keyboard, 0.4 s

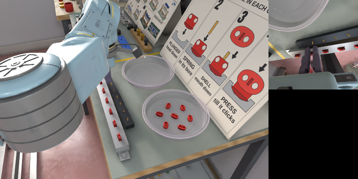R -87 401 510, 0 100 0, 32 0 -95, 8. Base. Camera 445, -1 66 75, 100 2 0

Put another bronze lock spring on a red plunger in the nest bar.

> d4 f10
